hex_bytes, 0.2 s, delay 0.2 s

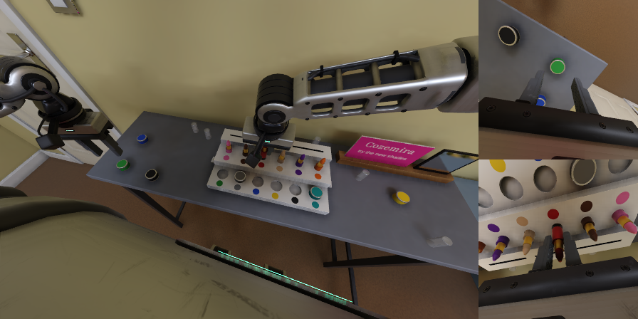R 72 359 284, 6 96 27, -97 0 23, 18. L -375 359 279, 0 100 0, -100 0 -2, 48. Base. Head 18 55. Camera 444, 0 82 57, 100 0 0

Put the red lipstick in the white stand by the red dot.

80C80185880880081CE2F7FC7F6962800800800912800800800800800
